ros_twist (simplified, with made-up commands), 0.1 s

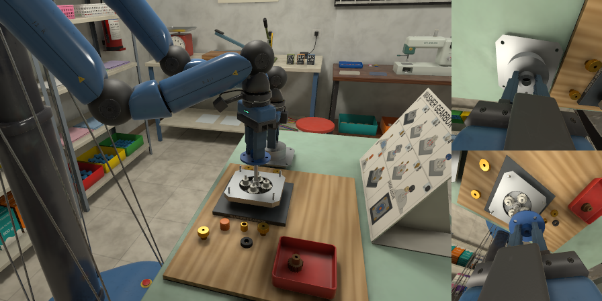R 549 -56 1020, 0 0 -100, 58 -81 0, 23. L 597 248 906, 0 0 -100, -22 -98 0, 34. Base. Camera 577 -752 1367, -13 89 -44, 99 13 -3

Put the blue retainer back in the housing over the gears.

right_twist: {linear: {x: -0.003, y: 0.077, z: -0.009}, angular: {x: 0.00, y: 0.00, z: 0.00}}
right_gripper: {position: 0.000}
left_twist: {linear: {x: 0.000, y: 0.000, z: 0.000}, angular: {x: 0.00, y: 0.00, z: 0.00}}
left_gripper: {position: 0.024}
cmd_vel: {linear: {x: 0.000, y: 0.000}, angular: {z: 0.00}}
